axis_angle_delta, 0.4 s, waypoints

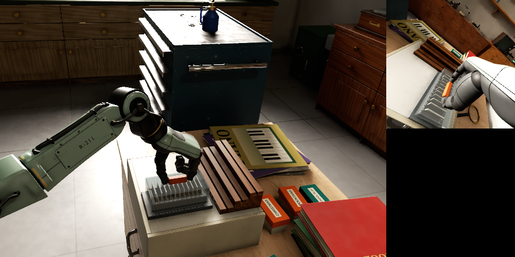R 530 281 209, 0 0 -100, 99 14 0, 31, tips 19 21 149, 20 88 150, 8 54 76, -13 52 67. Base. Camera 415 -412 771, 18 84 -51, 98 -16 7

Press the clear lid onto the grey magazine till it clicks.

position: -0.1 -0.1 0.6; rotation: -0.27 0.96 -0.06 0.1; gripper: 4.3; thumb: 0.0 -0.9 0.0; index: 0.0 1.0 0.0; middle: 0.0 -0.2 0.8; ring: 0.0 -0.1 0.6
base: 0.0 0.0 0.0
